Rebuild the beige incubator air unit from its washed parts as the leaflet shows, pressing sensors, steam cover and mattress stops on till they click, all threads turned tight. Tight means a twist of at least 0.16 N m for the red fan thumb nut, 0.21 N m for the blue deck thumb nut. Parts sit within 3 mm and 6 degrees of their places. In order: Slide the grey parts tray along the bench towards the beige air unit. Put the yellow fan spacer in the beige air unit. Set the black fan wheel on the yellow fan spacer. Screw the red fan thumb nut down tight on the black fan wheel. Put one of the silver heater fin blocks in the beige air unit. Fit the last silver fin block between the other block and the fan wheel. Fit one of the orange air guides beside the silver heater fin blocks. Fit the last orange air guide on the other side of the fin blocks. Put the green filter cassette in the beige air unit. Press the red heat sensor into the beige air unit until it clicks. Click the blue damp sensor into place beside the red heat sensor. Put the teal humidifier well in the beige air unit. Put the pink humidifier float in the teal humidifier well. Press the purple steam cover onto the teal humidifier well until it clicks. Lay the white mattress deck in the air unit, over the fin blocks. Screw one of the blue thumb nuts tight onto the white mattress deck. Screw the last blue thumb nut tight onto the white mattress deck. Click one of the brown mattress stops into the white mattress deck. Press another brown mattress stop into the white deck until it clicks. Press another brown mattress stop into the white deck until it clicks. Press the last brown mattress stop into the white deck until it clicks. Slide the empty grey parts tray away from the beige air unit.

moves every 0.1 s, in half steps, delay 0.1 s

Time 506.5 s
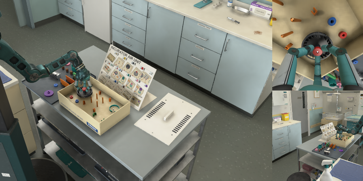C540 R424803611500600500413500549025t500478653i517510653m482510653e356751579

R500500500500574500500t500528485i470483478m530483478
R502500502500596500500t500541471i457475456m544475456
R500498502500592500500t500544466i455474449m546473448
R500496500500560500500t500542467m546474450
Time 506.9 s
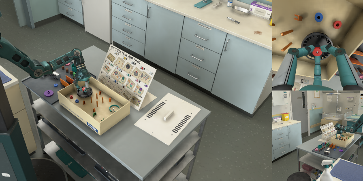C540 R424803611500600500447500585020t500481652i515509651m484509651e361747584

R500496500500524500500
hold
hold
hold
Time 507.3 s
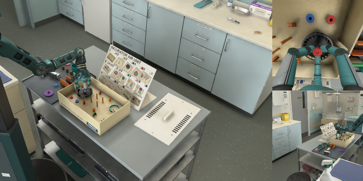C540 R424803611500600500463500593020t500482651i515509651m484509651e365743586

hold
hold
R500494502
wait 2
R500494502500532500500
R500494502500558500500
R500494500500550500500
